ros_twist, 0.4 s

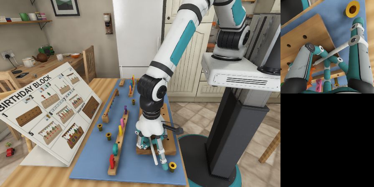R 376 483 39, 0 -1 -100, 92 39 0, 8, tips 0 -12 133, 98 -32 141, 7 10 132, -7 10 133, -106 -35 135. Base. Camera 311 825 473, 25 -83 -51, -96 -27 -2

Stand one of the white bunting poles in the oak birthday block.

twist: {linear: {x: 0.001, y: 0.001, z: 0.036}, angular: {x: 0.00, y: 0.01, z: 0.02}}
gripper: {position: 0.000}
thumb: {thumb_x: 0.000, thumb_y: 0.000, thumb_z: 0.000}
index: {index_x: 0.000, index_y: 0.000, index_z: 0.000}
middle: {middle_x: 0.000, middle_y: 0.000, middle_z: 0.000}
ring: {ring_x: 0.000, ring_y: 0.000, ring_z: 0.000}
little: {little_x: 0.003, little_y: 0.002, little_z: 0.002}
cmd_vel: {linear: {x: 0.000, y: 0.000}, angular: {z: 0.000}}
